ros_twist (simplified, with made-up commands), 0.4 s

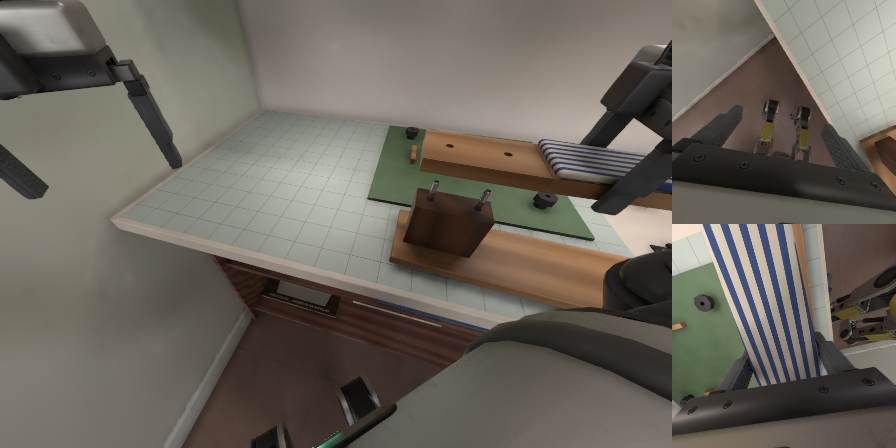R 180 -411 171, 0 -1 -100, -72 70 -1, 77. L 393 91 204, 0 0 -100, 0 -100 0, 110. Base. Camera 112 -34 330, 62 -30 -72, -43 -90 0

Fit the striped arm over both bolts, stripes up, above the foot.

right_twist: {linear: {x: -0.012, y: 0.008, z: -0.056}, angular: {x: 0.00, y: 0.01, z: 0.00}}
right_gripper: {position: 0.064}
left_twist: {linear: {x: 0.000, y: 0.000, z: 0.000}, angular: {x: 0.00, y: 0.00, z: 0.00}}
left_gripper: {position: 0.110}
cmd_vel: {linear: {x: 0.000, y: 0.000}, angular: {z: 0.000}}
